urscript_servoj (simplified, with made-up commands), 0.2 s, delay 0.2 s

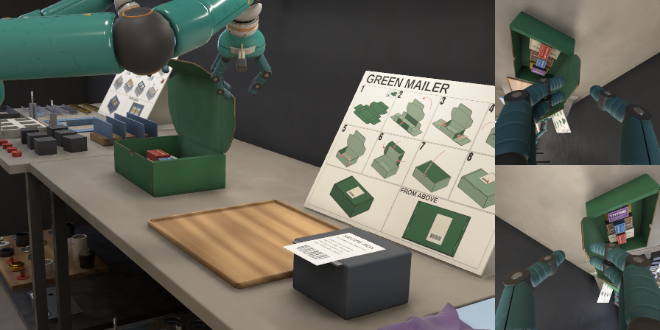R joints 89 62 -52 77 103 -77 -118, 612 -182 226, 26 48 -84, -89 46 -2, 34, tips 0 -26 146, 12 25 147, -12 25 147. L joints 82 59 -35 70 99 -89 -126, 609 224 236, 21 -53 -82, 91 41 -3, 34, tips 0 26 145, 12 -25 146, -12 -25 146. Torso joints 466. Base. Camera -77 -1351 385, 51 83 -23, 86 -52 1
right: servoj([1.5510, 1.0801, -0.9005, 1.3510, 1.7988, -1.3386, -2.0558])
right: rq_move(187)
right: set_thumb([0.000, -0.026, 0.146])
right: set_index([0.012, 0.025, 0.147])
right: set_middle([-0.012, 0.025, 0.147])
left: servoj([1.4284, 1.0302, -0.6098, 1.2281, 1.7343, -1.5501, -2.2019])
left: rq_move(187)
left: set_thumb([0.000, 0.026, 0.145])
left: set_index([0.012, -0.025, 0.146])
left: set_middle([-0.012, -0.025, 0.146])
set_torso([0.466])
set_base([0.000, 0.000, 0.0000])

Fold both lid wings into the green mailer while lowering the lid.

right: servoj([1.5508, 1.0805, -0.9004, 1.3526, 1.7987, -1.3382, -2.0545])
right: set_index([0.012, 0.024, 0.147])
left: servoj([1.4562, 0.9759, -0.6454, 1.2147, 1.6775, -1.5345, -2.2010])
left: rq_move(186)
left: set_index([0.012, -0.025, 0.147])
set_base([0.000, 0.000, -0.0001])
